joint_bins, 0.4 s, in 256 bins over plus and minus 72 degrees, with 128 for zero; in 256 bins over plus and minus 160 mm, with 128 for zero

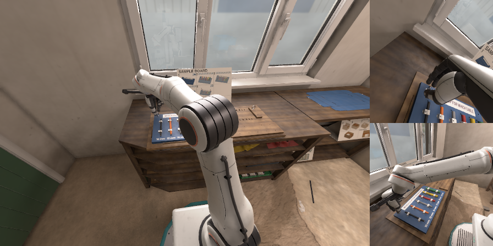R joints -27 22 81 -43 57 32, 708 259 86, -1 -2 -100, 99 -13 -1, 17, tips 22 47 177, 30 85 178, 6 86 178, -14 57 94, -31 56 84. Torso joints 284. Base. Head -7 42. Camera 25 147 577, 74 -9 -67, -12 -99 0

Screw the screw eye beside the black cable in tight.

137 125 133 169 111 69 32 128 128 128 128 128 128 128 128 128 128 128 128 128 128 128 128 128 128 128 128 128
